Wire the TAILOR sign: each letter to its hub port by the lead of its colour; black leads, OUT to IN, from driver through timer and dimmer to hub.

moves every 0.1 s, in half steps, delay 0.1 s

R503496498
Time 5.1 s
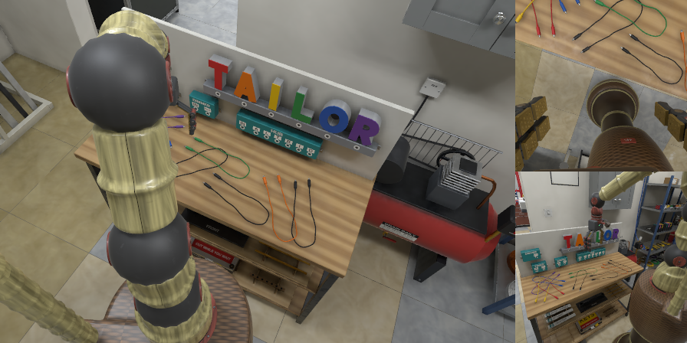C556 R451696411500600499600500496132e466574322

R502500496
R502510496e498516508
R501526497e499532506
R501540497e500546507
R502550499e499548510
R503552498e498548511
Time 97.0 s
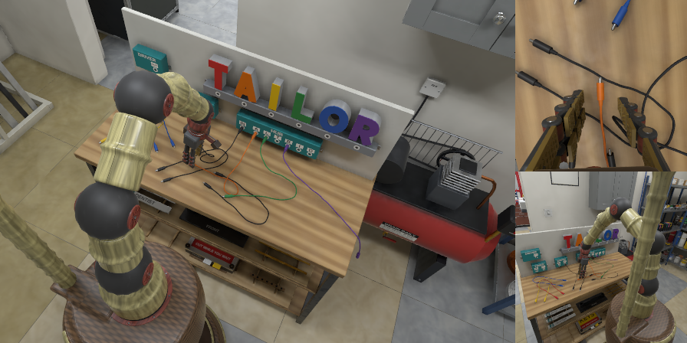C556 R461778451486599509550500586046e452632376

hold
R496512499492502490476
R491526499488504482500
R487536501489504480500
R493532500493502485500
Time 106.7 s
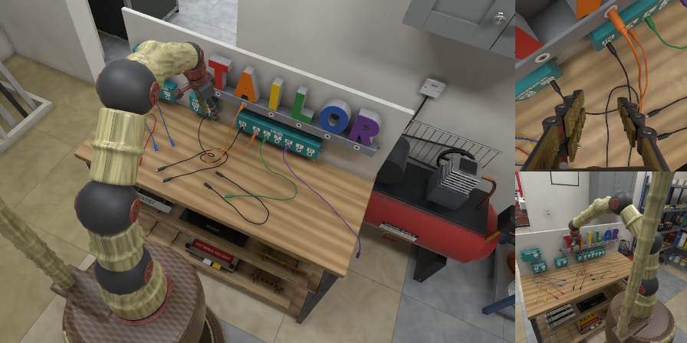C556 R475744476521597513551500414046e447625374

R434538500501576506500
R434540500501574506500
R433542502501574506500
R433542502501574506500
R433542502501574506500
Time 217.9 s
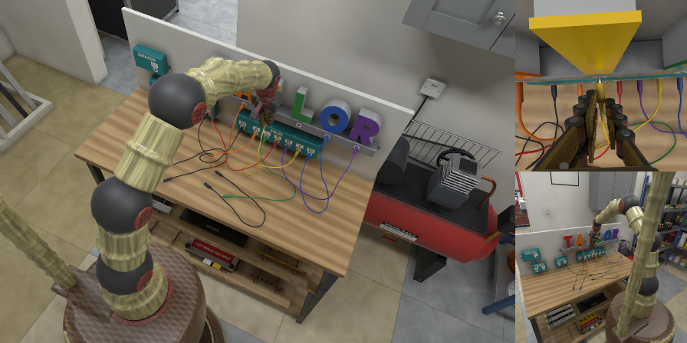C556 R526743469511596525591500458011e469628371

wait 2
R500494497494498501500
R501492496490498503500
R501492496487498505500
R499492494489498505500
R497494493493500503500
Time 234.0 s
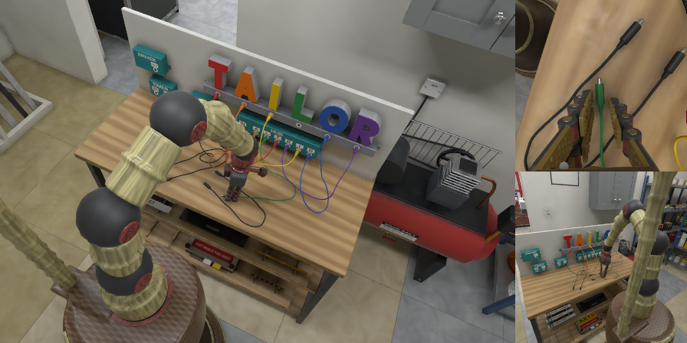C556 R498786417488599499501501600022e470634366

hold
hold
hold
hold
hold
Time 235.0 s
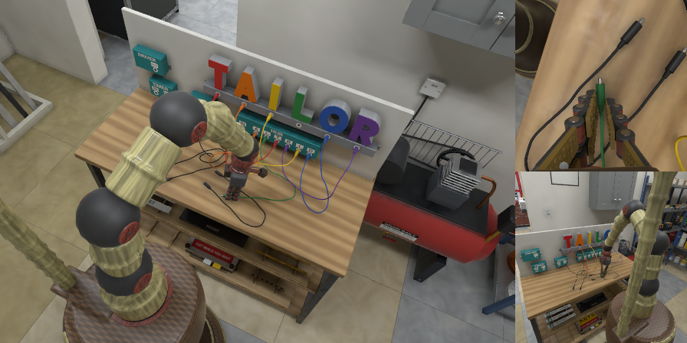C556 R498787417487599500501501600011e470634366

hold
R498476499
R500448500
R503416500500508500500
R507400500500518500500
R517402507500538500500
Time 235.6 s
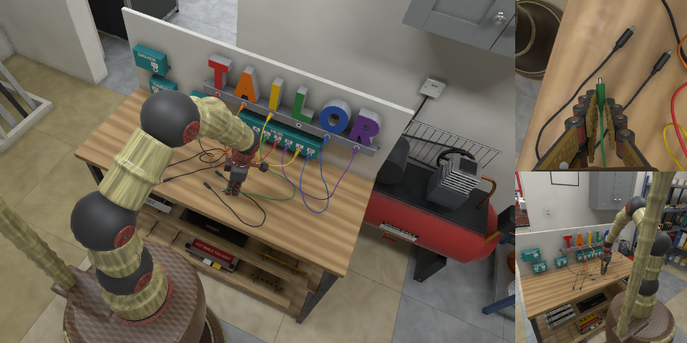C556 R499776417488599501504500600011e467629361

R527412514500556503500
R540426523500568503500
R550436530500568503500
R558450536500568503500
R564458538502568501500
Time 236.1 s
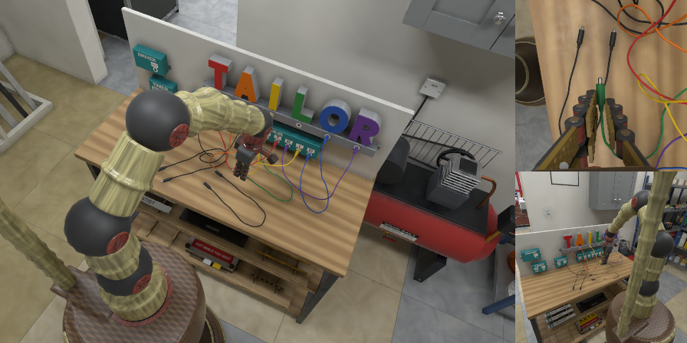C556 R507756423488599507552500585011e464622353

R567464540502568501500
R568466538503568500500
R567468540503568500500
R567468540503568500500
R567468540503568500500
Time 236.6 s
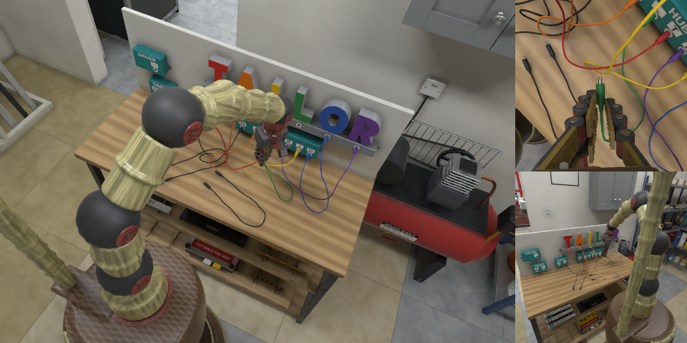C556 R527748434494599514594500535011e471624357

R569468541503568500500
R567470544504568498500
R563476547504568498500
R558482550503564500500
R552488551501558498500
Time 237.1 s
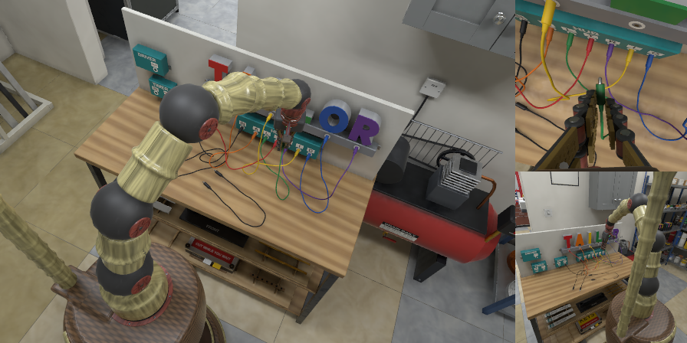C556 R542742445503599517598500483011e476626362

R540494550501540498500
R528498544501520498500
R513498526
R503496507501502498500
R498494499
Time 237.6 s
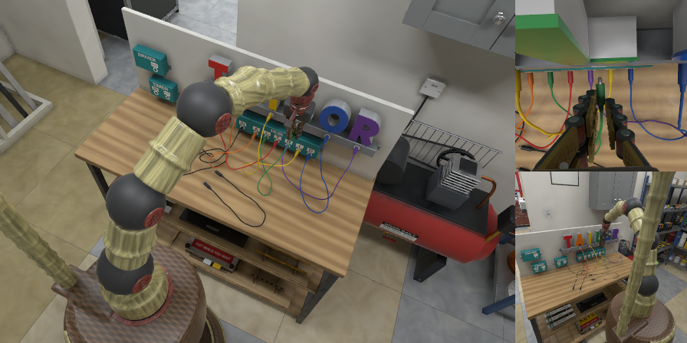C556 R550742455507599515591500460011e481632371

hold
hold
hold
hold
hold
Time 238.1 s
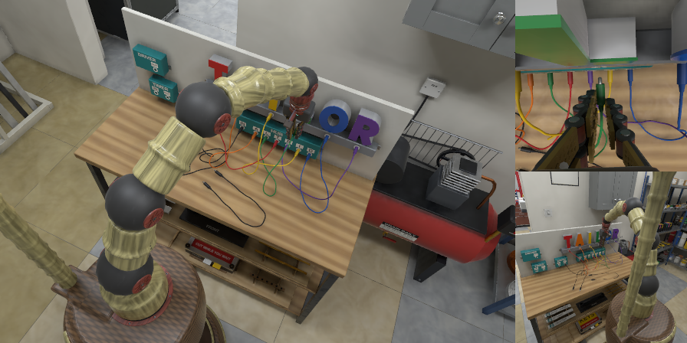C556 R550742455508598515591499459011e481632371

R496496499
hold
hold
hold
hold
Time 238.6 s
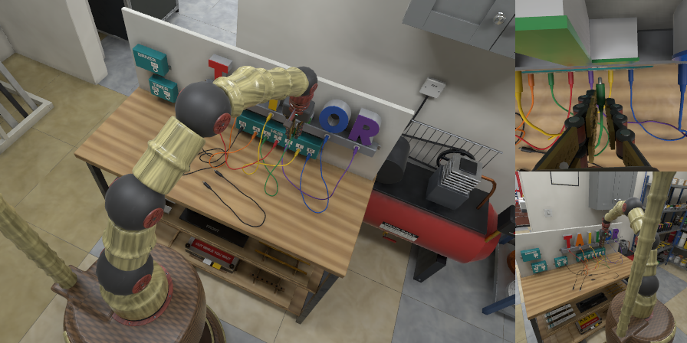C556 R550742455508598515591499459011e481632371

R504496505499498502500
R508494513497498505500
R510494517
R507496515
R503494510501500498500
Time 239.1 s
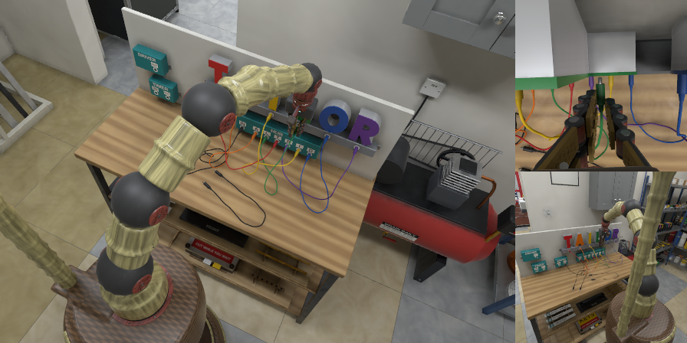C556 R552742458505599514592501460011e484635373

R501492508504500498500
R503492507505500496500
R504492508507500497500
R506490512
R507490515
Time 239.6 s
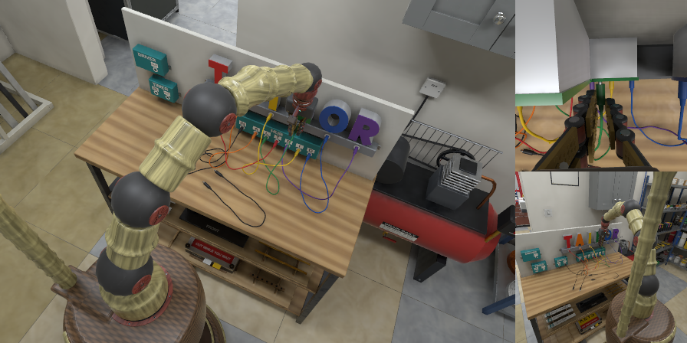C556 R552742459505599515592501460011e484635374

R507490517
R507490517
R507490517506500495500
R506490516
R507490517
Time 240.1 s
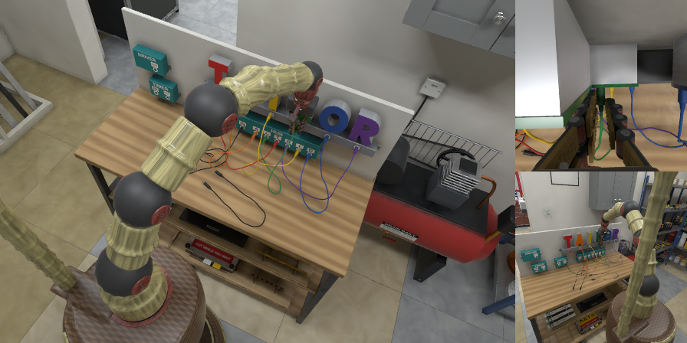C556 R553741460506599515592501461011e485637376

R508490520508500496500
hold
hold
hold
R501492506508502496500
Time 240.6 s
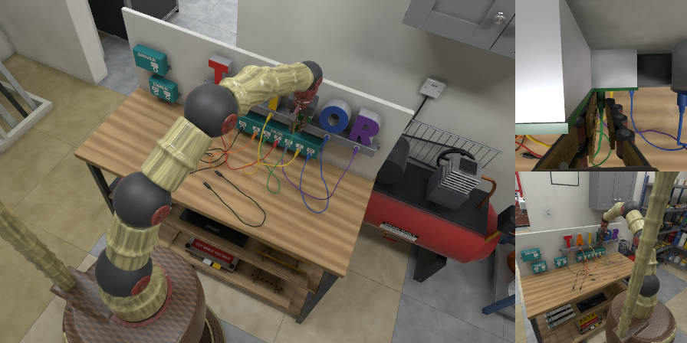C556 R553741461506599516592500461011e485637376

R498492499509502494511
R497492498509502494500
hold
hold
hold
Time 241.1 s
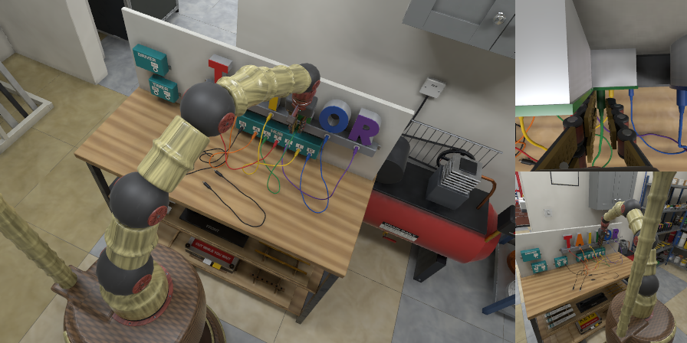C556 R553741462509598519592500460016e483634373

hold
R497492493
R487480484
R470468469500500500524
R439466457500492500500
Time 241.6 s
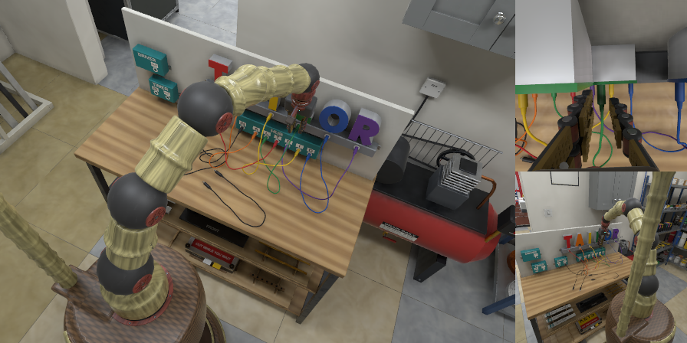C556 R551738459509598520591500460022e480631370

R414478452500482500500
R399498453500466500500
R394516460497452500500
R392528473496440502500
R393532486496434502500
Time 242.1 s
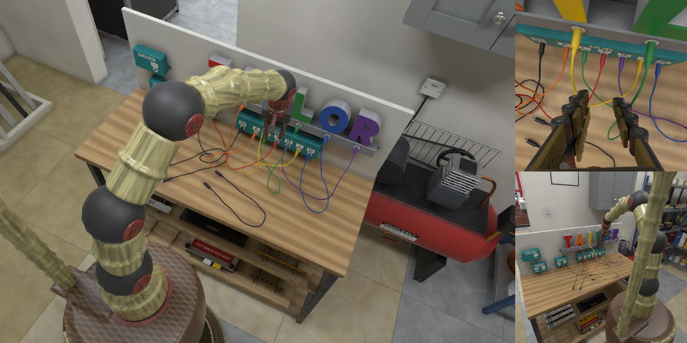C556 R529738449504598522599499485037e469623360

R393534493497430500500
R393532496497430500500
R391532494497430500500
R394532494497430500500
R394532494499430502500
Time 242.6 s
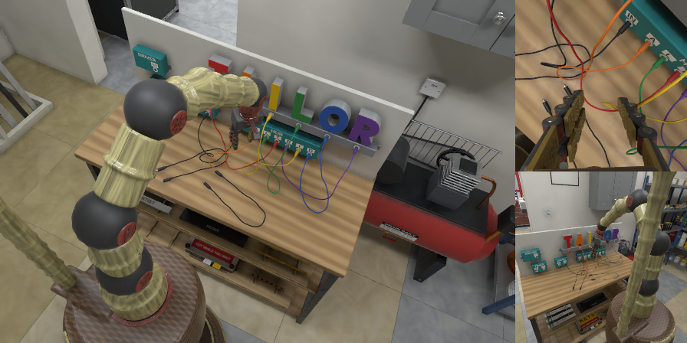C556 R502747447492598518590499544046e462622359

R396532495499430502500
R396532495499430502500
R394532494498430499500
R394532494498432499500
R394532494500432500500
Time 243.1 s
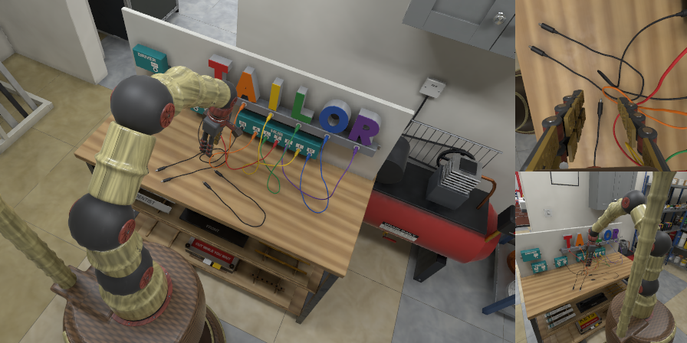C556 R473756447485599508543500590046e454623363

R397532494500430500500
R397532494500430500500
R397532494500432500500
R399536495500432500500
R407544496500434500500
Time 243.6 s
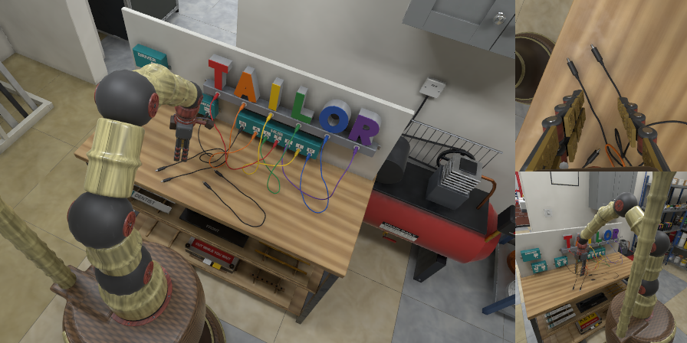C556 R446766446484599497483500599046e445627370

R422552496502440501500
R451554497502456501500
R477548498502474501500
R494528498502488501500
hold
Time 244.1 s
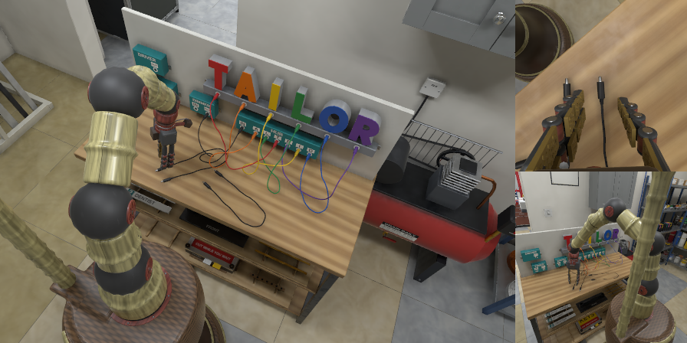C556 R434778446486599492450500587046e440633378

hold
hold
hold
R501498498
hold
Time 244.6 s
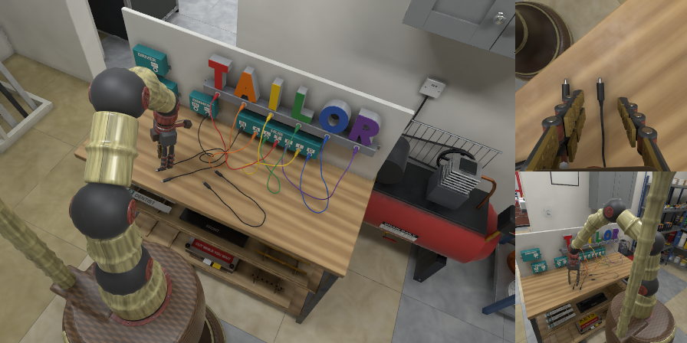C556 R434778445486599493450500587046e440633378

R504498498
hold
R502496497
hold
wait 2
R501514498501500498476
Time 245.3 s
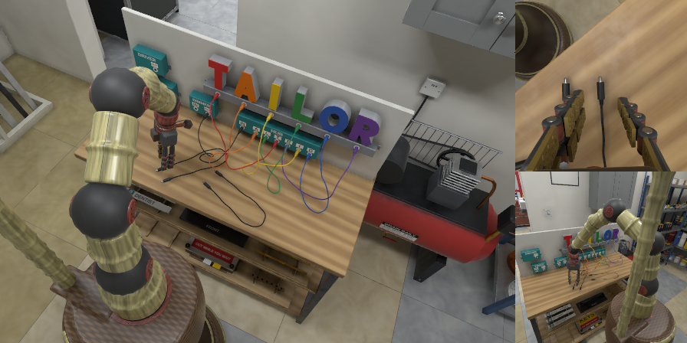C556 R435778446486599493450500587046e440633378

R501530498501500496500
R500538497501500496500
R500532497
R502522497
R502510497
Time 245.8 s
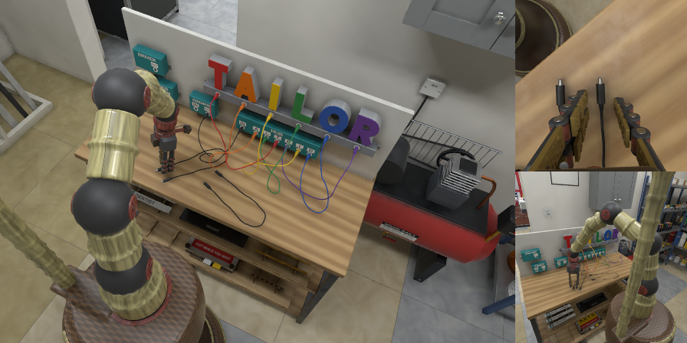C556 R434786445488599493450501587032e440637382

hold
hold
hold
R501502498500500500478
hold
hold
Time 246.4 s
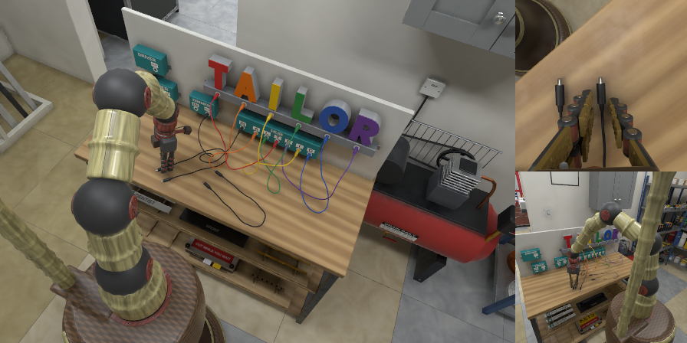C556 R435786445489599493451501587022e440638382

hold
hold
hold
R498500499
hold
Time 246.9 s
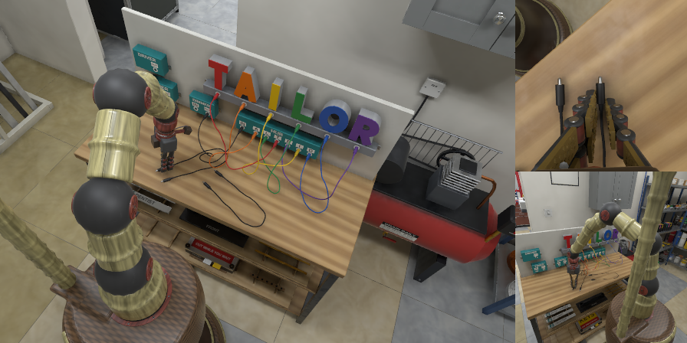C556 R435787445489599492451501587011e440638383

hold
hold
R500474497
R500448497
R500416500502508501500
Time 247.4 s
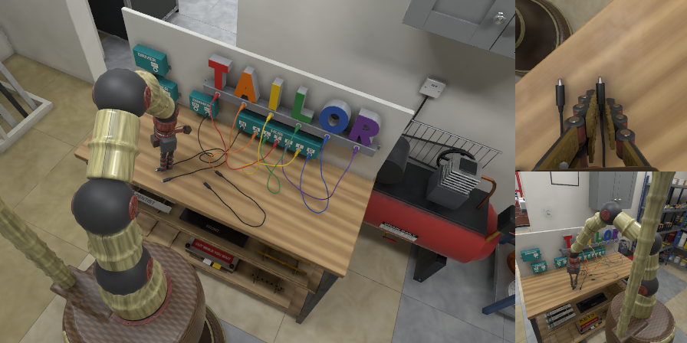C556 R434784446489599493451501587011e440637382

R500404500500522500500
R498408510499542502500
R491422523499558502500
R485444538499566504500
R480456552500568503500
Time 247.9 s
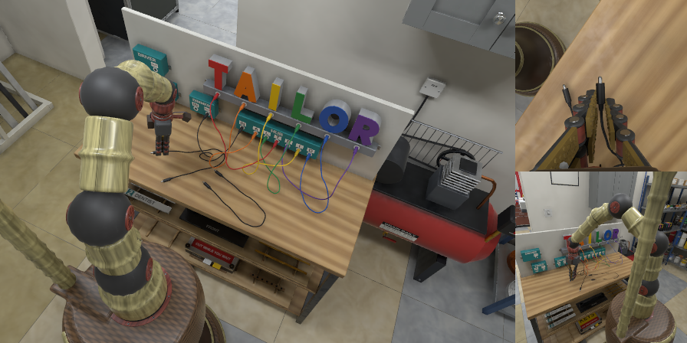C556 R433763450486599498486500599011e439627371

R479474558500568503500
R478484563500570503500
R478494563502570504500
R477498564503570502500
R478502563503568502500
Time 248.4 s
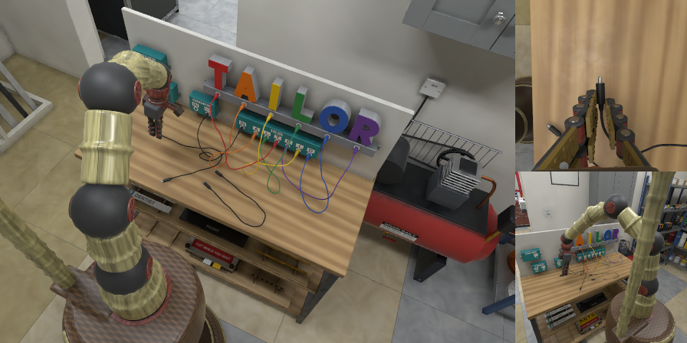C556 R428760465486599506540500592011e438628375

R478502563503568502500
R477502564503568502500
R478502563502570501500
R478504563502570501500
R480506564504570501500
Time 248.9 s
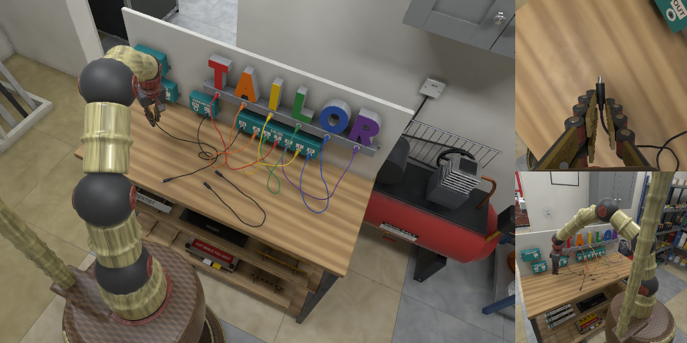C556 R421762484492599514588500548011e433634386

R484510565504568501500
R488514562504568501500
R495516563504570501500
R499522560503570500500
R506526558503566500500
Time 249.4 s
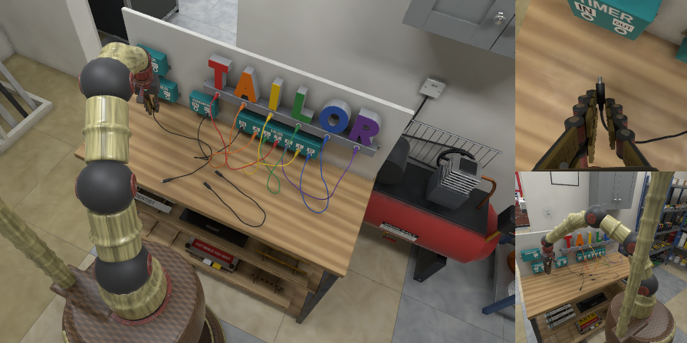C556 R418766499502598518600499495011e428641395

R511530554503560500500
R515532548503542500500
R515526538503522500500
R512516521
hold
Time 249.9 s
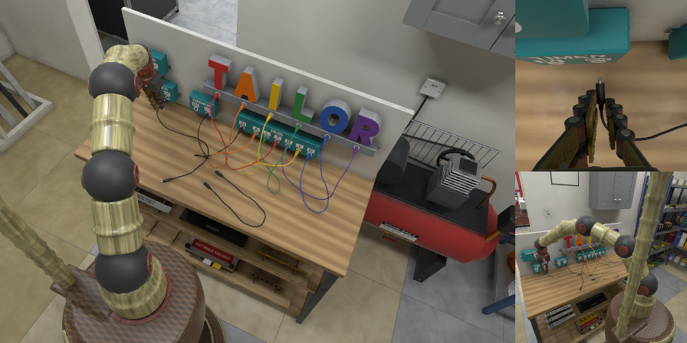C556 R421774512509598516591498459011e426654407

hold
R501494496502500501500
R501496496
hold
R503496502497500500500
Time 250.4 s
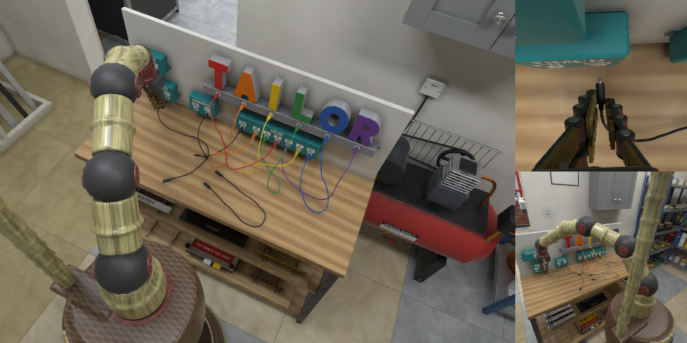C556 R421774512509598518591499459011e426655407

R505496513494500505500
R508494520493502507500
R509494519
R508494510500500500500
R505492503504500498500
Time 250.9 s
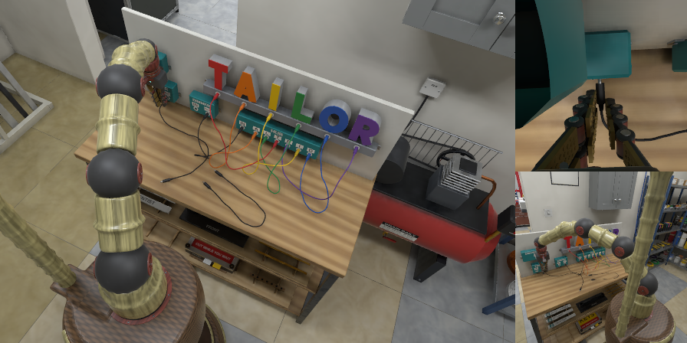C556 R423774516506599513591500459011e428659411

R504492505507500497500
R505490506508500496500
R508488510508500496500
R510486514
R510486517
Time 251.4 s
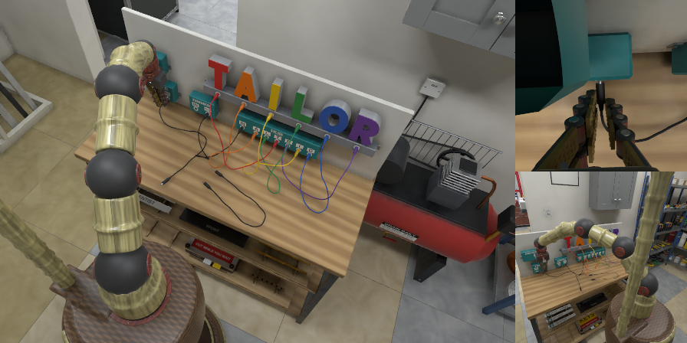C556 R423774517508598516591499459011e428659411

R510486517
R511486520
R511486520508500499500
R509488521
R508488516510500497500
